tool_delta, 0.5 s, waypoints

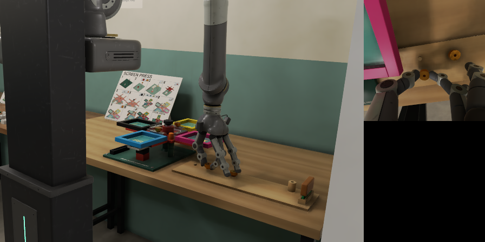R 115 419 1196, 0 100 0, 69 0 -72, 20, tips 0 -23 175, 30 104 172, 0 20 178, -30 108 170. Base. Camera 1267, 1 22 97, 100 -5 0

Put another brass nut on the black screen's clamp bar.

R500500492500500500485t500511496i500492504m500483494r500491505 B500500500
